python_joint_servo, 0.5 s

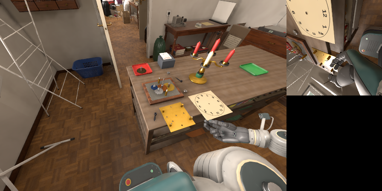R joints 92 146 -118 114 -33 63 -113, 197 -395 918, 66 73 17, 22 2 -97, 18, tips 15 30 124, 24 63 125, 6 63 125, -10 40 66, -22 39 59. Torso joints 638. Base. Head -20 50. Camera 121 -31 1355, 60 -22 -77, -34 -94 0
arm.servo_j([1.611, 2.553, -2.058, 1.997, -0.581, 1.101, -1.980])
arm.gripper.move(0.018)
arm.move_thumb(0.015, 0.030, 0.124)
arm.move_index(0.024, 0.063, 0.125)
arm.move_middle(0.006, 0.063, 0.125)
arm.move_ring(-0.010, 0.040, 0.066)
arm.move_little(-0.022, 0.039, 0.059)
torso.move(0.638)
base.move(0.000, 0.000, 0.000)
head.move(-0.348, 0.874)

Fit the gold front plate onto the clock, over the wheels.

arm.servo_j([1.555, 2.453, -2.297, 1.912, -0.353, 0.977, -2.152])
arm.move_middle(0.006, 0.064, 0.125)
arm.move_ring(-0.009, 0.040, 0.066)
arm.move_little(-0.021, 0.040, 0.059)
